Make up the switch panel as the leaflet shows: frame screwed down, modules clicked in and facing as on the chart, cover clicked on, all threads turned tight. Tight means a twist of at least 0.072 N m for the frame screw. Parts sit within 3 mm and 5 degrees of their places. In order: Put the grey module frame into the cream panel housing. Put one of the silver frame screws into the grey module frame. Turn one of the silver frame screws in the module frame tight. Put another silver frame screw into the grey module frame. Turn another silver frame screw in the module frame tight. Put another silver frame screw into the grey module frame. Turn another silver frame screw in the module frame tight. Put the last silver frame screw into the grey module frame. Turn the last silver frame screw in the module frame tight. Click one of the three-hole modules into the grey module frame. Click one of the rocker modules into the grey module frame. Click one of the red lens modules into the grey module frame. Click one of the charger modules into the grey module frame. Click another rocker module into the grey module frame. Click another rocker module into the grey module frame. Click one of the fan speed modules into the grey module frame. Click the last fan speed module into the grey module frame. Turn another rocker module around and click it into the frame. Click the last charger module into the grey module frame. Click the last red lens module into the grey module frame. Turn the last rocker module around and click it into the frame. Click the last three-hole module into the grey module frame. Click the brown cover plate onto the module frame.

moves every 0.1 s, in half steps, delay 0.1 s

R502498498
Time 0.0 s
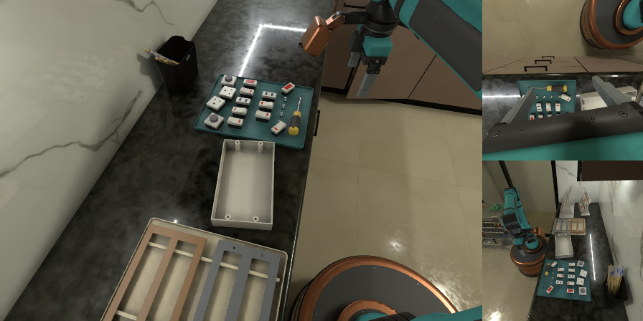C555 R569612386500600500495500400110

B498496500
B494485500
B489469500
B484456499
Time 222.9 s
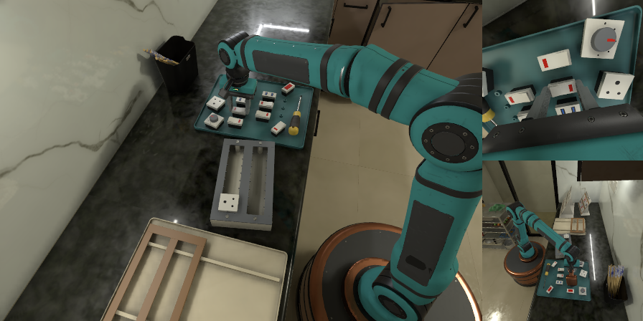C555 R492667415500600500403500526049

R501400481
R500386461500498500500
R498404424500496500500
R496428393500492500500
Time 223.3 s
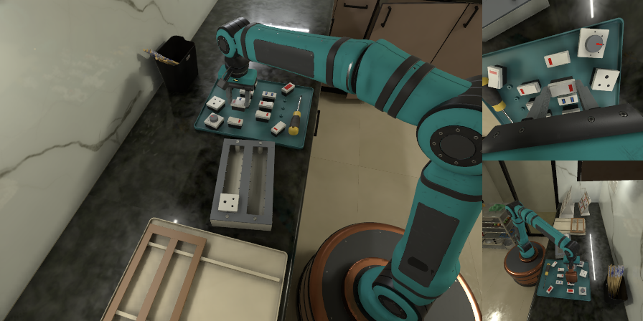C555 R492652412500600500403500526049

R494462367500490500500
R493480357500490500500
R492492354498490500500
R492496352498490500500
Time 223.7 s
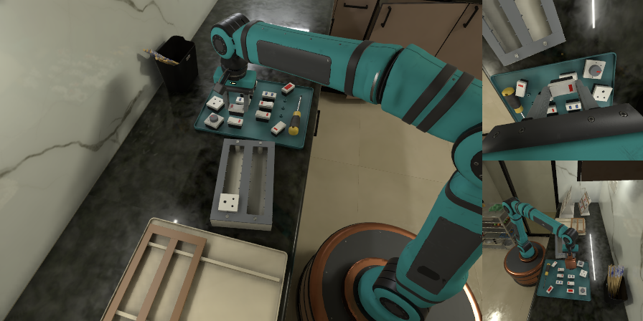C555 R490646392500600501402500521049

R492498353498490500500
R494498351500492500500
R494498353500492500500
R494498353498490500500
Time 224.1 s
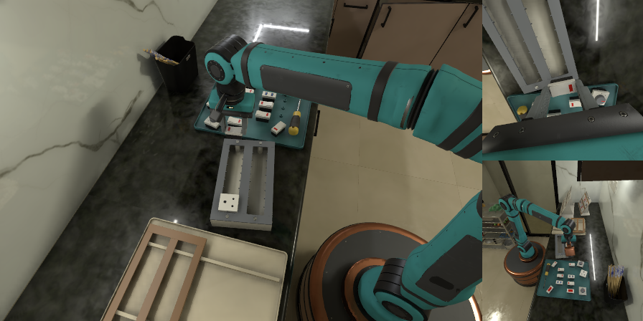C555 R489646368500600501401500516049

R494498355498490500500
R493500362498492500500
R493506376
R494512396
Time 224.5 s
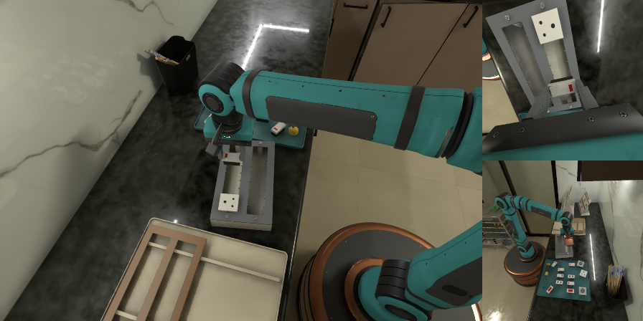C555 R488646345500600501401500511049

R496522426
R499528456
R500522480
R501512492
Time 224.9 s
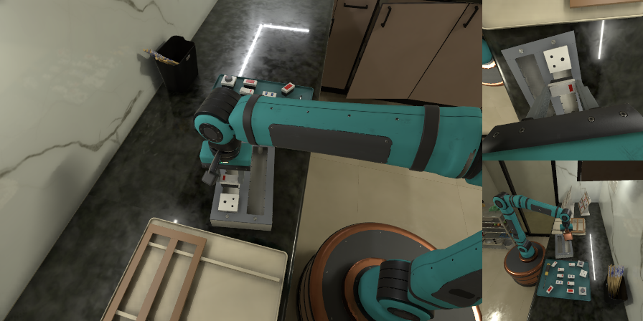C555 R487650334500600500401500510049

R502502498500498502500
hold
hold
R502498498500500500500
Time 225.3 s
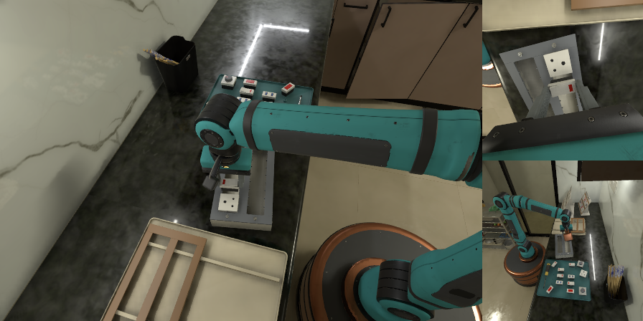C555 R487651333500600500400500510049

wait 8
R502500500
R502504500
R502510500
R502512498
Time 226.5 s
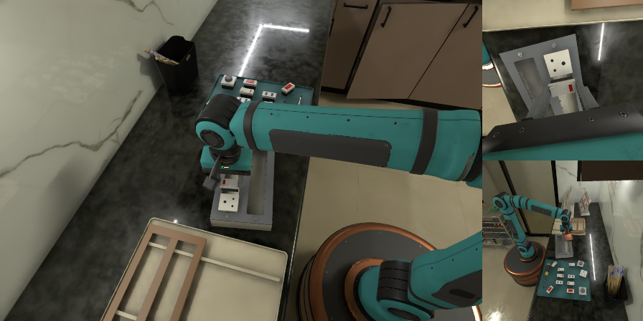C555 R487651333500600500400500510049

R500512498
R500512498
R500512500
R502514500
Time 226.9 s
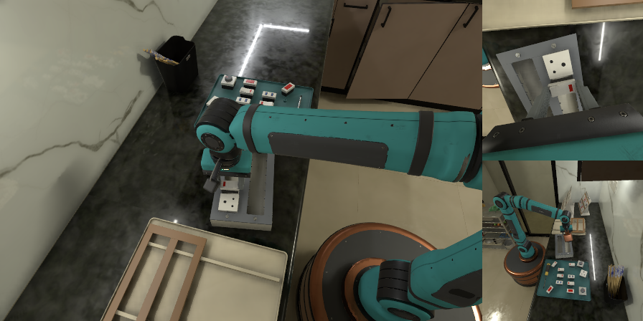C555 R487654333500600500400500510049

R502512500
R502514498
R502512498
R502514498
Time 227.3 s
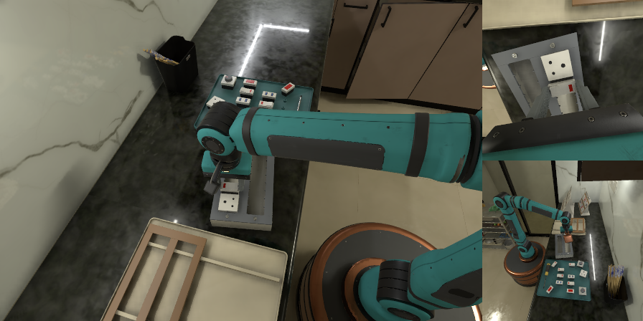C555 R487656333500600500400500510049

R502512500
R502516500
R502516500
R502516500
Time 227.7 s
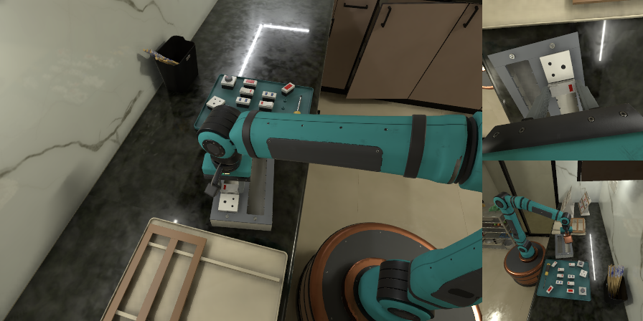C555 R487659333500600500400500510049

R502516500
R502520500
R502524500
R502524500
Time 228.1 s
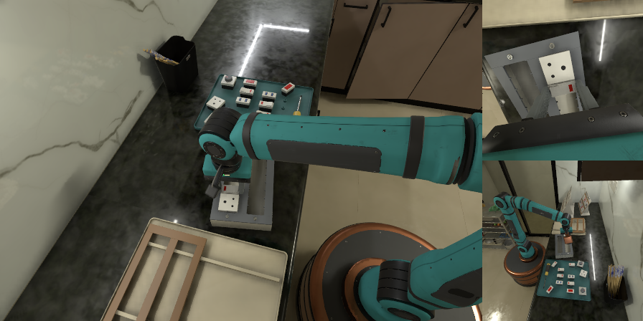C555 R487660333500600500400500510049

R502498500
hold
hold
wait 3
R502498500500500500513
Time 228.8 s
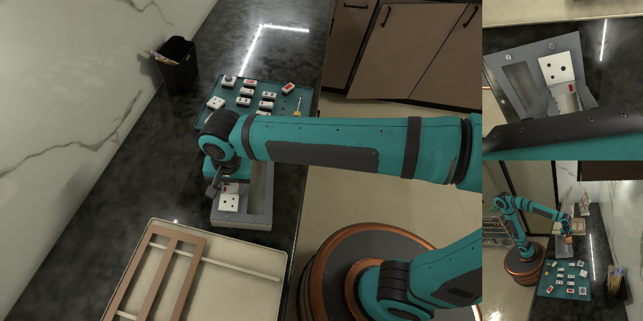C555 R487660333500600500400500510049

hold
hold
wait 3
R502468500
R503440506
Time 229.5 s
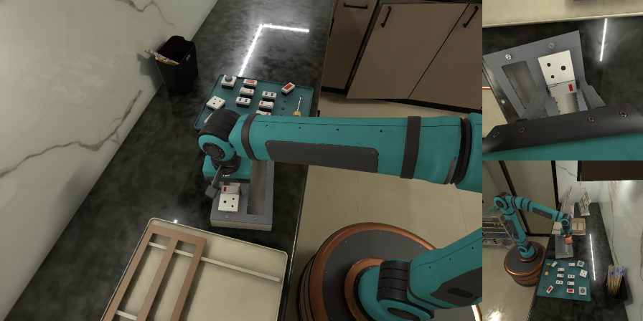C555 R487660333500600500400500510062

R506420538
R511424575500502502500
R516446617
R520470645500504500500
